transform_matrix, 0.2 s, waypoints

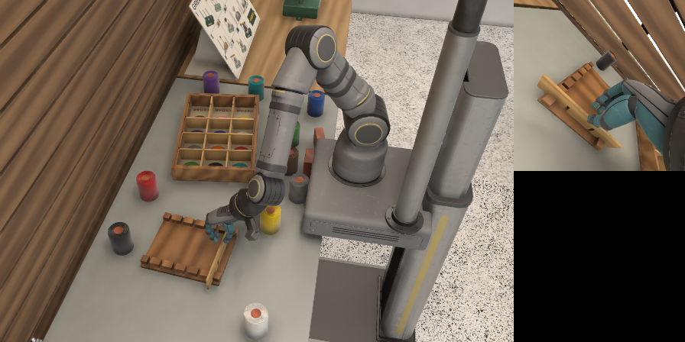R 363 273 875, 0 0 -100, 100 -9 0, 12, tips 13 27 105, 18 52 106, 4 51 105. Base. Camera 138 1010 1878, 13 -69 -71, -98 -18 0
matrix: 0.087 0.996 -0.001 0.363 0.996 -0.087 -0.004 0.273 -0.004 -0.001 -1.000 0.875; gripper: 0.012; thumb: 0.013 0.027 0.105; index: 0.018 0.052 0.106; middle: 0.004 0.051 0.105
base: 0.000 0.000 0.000

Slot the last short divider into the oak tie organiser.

matrix: 0.087 0.996 -0.001 0.363 0.996 -0.087 -0.004 0.272 -0.004 -0.001 -1.000 0.863; index: 0.018 0.051 0.106
